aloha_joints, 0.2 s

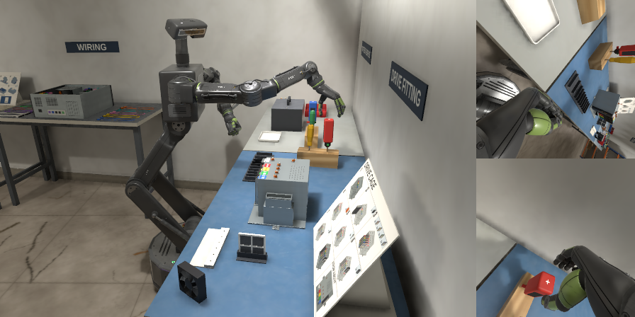R joints 88 14 -68 50 47 -79 46, 711 -151 253, 1 -1 -100, 97 -24 1, 65, tips 15 6 124, 21 87 126, 3 87 125, -12 89 122, -27 89 109. L joints 48 81 -101 138 -145 2 -29, 258 97 112, -1 -100 4, -53 4 84, 0, tips 15 -44 124, 21 -54 126, 4 -51 125, -13 -51 121, -28 -53 109. Torso joints 420. Base. Camera 372 -1775 676, -5 93 -37, 100 4 -3
[0.839, 1.414, -1.761, 2.410, -2.538, 0.027, -0.510, 0.00, 0.015, -0.044, 0.124, 0.021, -0.054, 0.126, 0.004, -0.051, 0.125, -0.013, -0.051, 0.121, -0.028, -0.053, 0.109, 1.542, 0.246, -1.185, 0.865, 0.817, -1.375, 0.802, 0.68, 0.015, 0.006, 0.124, 0.021, 0.087, 0.126, 0.003, 0.087, 0.125, -0.012, 0.089, 0.122, -0.027, 0.089, 0.109, 0.420, 0.000, 0.000, 0.000]

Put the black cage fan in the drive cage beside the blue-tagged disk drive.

[0.840, 1.414, -1.763, 2.410, -2.537, 0.027, -0.510, 0.00, 0.015, -0.048, 0.123, 0.021, -0.051, 0.125, 0.004, -0.050, 0.125, -0.013, -0.051, 0.121, -0.028, -0.053, 0.109, 1.605, 0.219, -1.160, 0.809, 0.834, -1.415, 0.754, 0.67, 0.015, 0.007, 0.124, 0.021, 0.087, 0.126, 0.003, 0.086, 0.125, -0.013, 0.087, 0.121, -0.027, 0.088, 0.109, 0.420, 0.000, 0.000, 0.000]
